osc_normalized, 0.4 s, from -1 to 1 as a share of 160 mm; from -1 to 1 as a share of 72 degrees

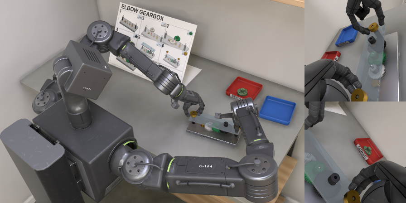R 514 -256 920, -2 -1 -100, 89 46 -2, 28, tips 12 19 105, 20 59 105, 6 60 105, -8 34 51, -18 33 46. L 471 -89 921, -1 0 -100, -84 54 1, 27, tips 13 -20 104, 20 -59 105, 5 -59 105, -8 -34 52, -18 -33 46. Base. Camera -303 -671 1909, 51 52 -69, 66 -75 -8

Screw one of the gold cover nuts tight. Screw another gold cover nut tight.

[0.001, -0.004, -0.003, 0.004, -0.003, 0.619, 0.30, 0.000, 0.000, 0.000, 0.000, 0.007, 0.000, -0.006, 0.005, 0.000, 0.001, -0.001, 0.018, -0.002, 0.000, 0.006, 0.004, -0.002, -0.002, -0.002, 0.001, 0.621, 0.30, 0.001, 0.007, 0.000, 0.000, 0.000, 0.000, 0.000, 0.000, 0.000, 0.000, -0.002, 0.007, -0.003, 0.000, 0.007, 0.000, 0.000, 0.000]
